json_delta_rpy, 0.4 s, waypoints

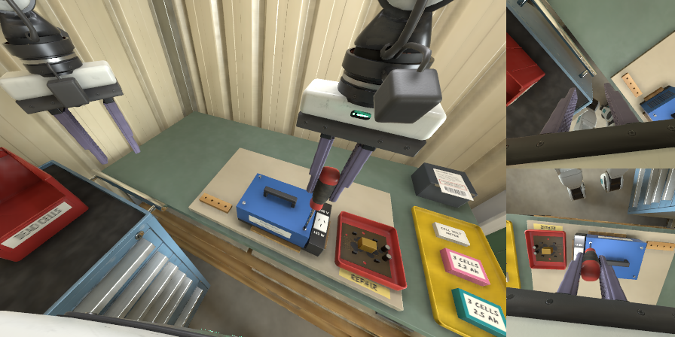R 351 -86 261, 1 -1 -100, 36 93 0, 29. L 399 350 256, 0 0 -100, 68 -74 0, 53. Base. Head 8 45. Camera 150 11 497, 70 10 -71, 14 -99 0

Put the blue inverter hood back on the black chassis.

{"right": {"position": {"x": 1.0, "y": 0.1, "z": -4.0}, "rotation": {"roll": 0.5, "pitch": 0.5, "yaw": -54.7}, "grip": 0.00}, "left": {"position": {"x": 0.3, "y": -0.4, "z": 0.2}}}
